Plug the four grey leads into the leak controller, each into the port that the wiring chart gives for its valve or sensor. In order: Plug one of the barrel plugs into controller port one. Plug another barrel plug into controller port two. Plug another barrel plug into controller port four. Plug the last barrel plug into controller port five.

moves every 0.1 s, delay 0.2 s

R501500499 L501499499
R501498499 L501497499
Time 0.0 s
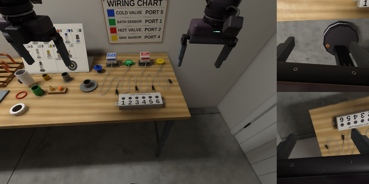C548 R545563333500600500400500507110e579490262 L428560331500600500600500493110e403492259

R500493498e498494502 L500493498e501493503
R500486498e499486502 L500486498e500486502
R501480498e499481503 L500480498e501481503
R501476498e497479502 L501476498e504478503
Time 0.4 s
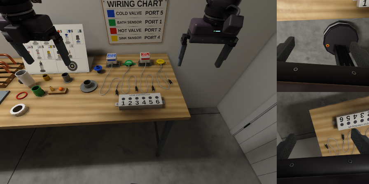C548 R545562332500600500400500507110e578490262 L428560331500600500600500493110e403492259

R501473499e495478501 L501473499e505477502
R501476499e496479502 L501476499e504478503
R500480499e498481503 L501479499e502480503
R500481499e499481503 L501480499e501480503
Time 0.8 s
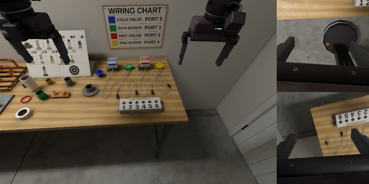C548 R545561333500600500400500507110e578489262 L428558331500600500600500493110e404491259

R501478499e498480502 L500478499e502479503
R501479498e499480502 L500479498e502479503
R500479498e499480502 L501479498e502480503
R500479498e498480503 L501479498e502480503
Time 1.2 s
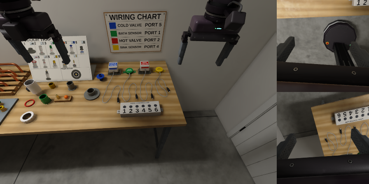C548 R545561333500600500400500507110e578489262 L428558331500600500600500493110e404491259

R501480498e499481503 L501480499e501480503
R501480499e499481503 L501480499e502480503
R501482499e499481503 L501481498e501481503
R501486498e501483504 L500485498e498483504
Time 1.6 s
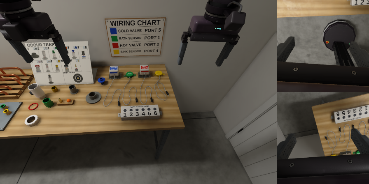C548 R545561333500600500400500507110e578489262 L428558331500600500600500493110e404491259

R501493498e501490504 L500492498e499490504
hold
L501500499
hold
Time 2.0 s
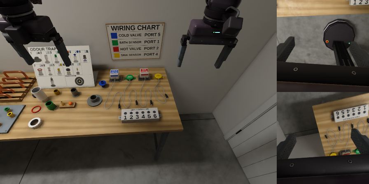C548 R545563332500600500400500507110e579490262 L428560331500600500600500493110e403492259

hold
hold
B503502502
B510509508
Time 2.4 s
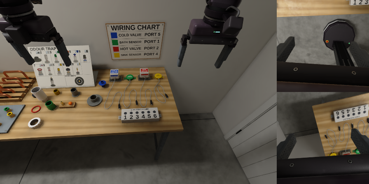C548 R545563332500600500400500507110e579490262 L428560331500600500600500493110e403492259

B520517516
B529525523
B535531528
B539535531
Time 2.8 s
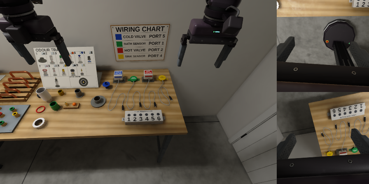C547 R545563334499600500400499507110e576490265 L427559332499600500600501493110e401492262

B540535532
B538533531
B534530527
B528525522
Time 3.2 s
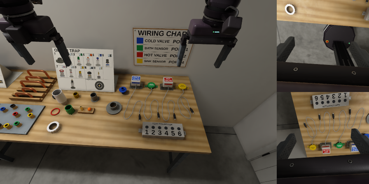C548 R545563332500600499400500507110e580490260 L428560331500600499600500493110e404492257

B520517516
B510509509
hold
hold
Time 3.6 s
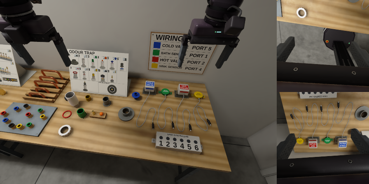C548 R546563332500600499400500507110e581490260 L429560330500600500600500493110e405492257

hold
hold
hold
hold
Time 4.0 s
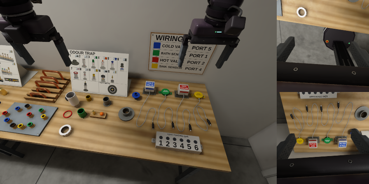C548 R545562332499600500400499507110e578490263 L428559331500600500600500493110e402492260

hold
hold
hold
hold
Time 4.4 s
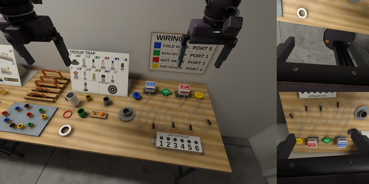C548 R545563332500600499400500507110e579490261 L428560331500600500600500493110e404492258

hold
R500502501500498500500
R500504502500496500500
R501506502500493500500
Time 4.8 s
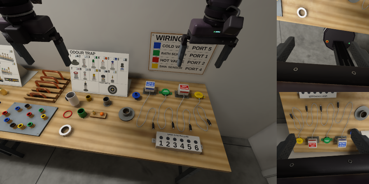C548 R545563333500600500400500505110e579490263 L428560331500600500600500493110e403492260

R501507501500489500500e500505509
R501509501500487500500e501507511
R502512503500484500500e501508512 L501499498
R501515504499481500500e501509513
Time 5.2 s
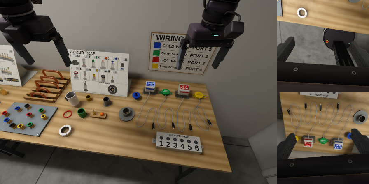C548 R545566334500600499400500490110e580492265 L428560331500600500600500493110e403492259

R501517505499479500500e501510514
R501519506500476501500e503511514
R501521506500474501500e503513515
R502523505499472500500e503514516
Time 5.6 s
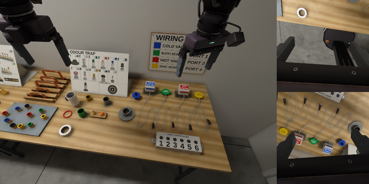C548 R546574337500600498409499458110e581496270 L428560331500600500600500493110e403492259

R502524504499471501500e503515516
R501526505500469501500e504517516
R501528505500468501500e504519516
R501528504500467501500e504519516
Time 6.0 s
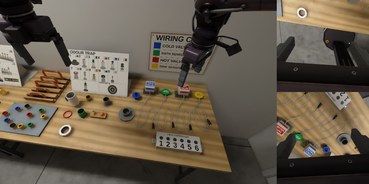C548 R546585340500600497437498423110e583502276 L428560331500600500600500493110e403492259

R502529504500466501500e504520515
R502530503500465502500e504521514
R502531502500465502500e504522514
R502531501500465501500e504522513
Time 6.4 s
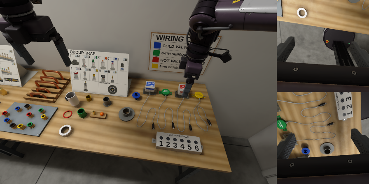C548 R546599342499600496484496401110e586511282 L428560331500600500600500493110e403492259

R502531499500465501500e504522512
R502531498500466502500e504523511
R502530498500467502500e504523510
R502529498500468502500e503522509
